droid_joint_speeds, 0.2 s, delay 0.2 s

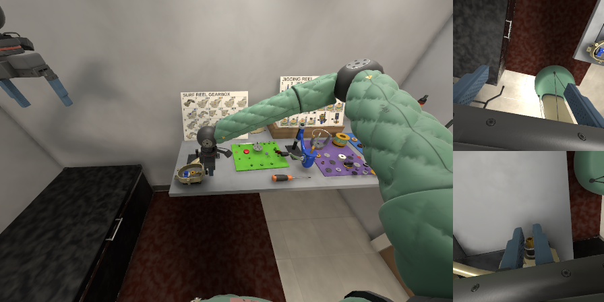R joints 100 22 -118 112 -91 65 -1, 630 35 856, 0 0 -100, -100 2 0, 15. L joints 127 76 -106 113 106 -105 38, 603 497 1233, 0 0 -100, 0 -100 0, 110. Torso joints 657. Base. Head -4 41. Camera 128 -3 1427, 75 -5 -66, -7 -100 0

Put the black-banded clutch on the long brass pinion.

[-0.02, -0.08, 0.03, -0.05, 0.01, 0.02, 0.03, 0.87, 0.00, 0.00, 0.00, 0.00, 0.00, 0.00, -0.01, 0.00, 0.000, 0.000, 0.000, -0.01, 0.00, 0.00]
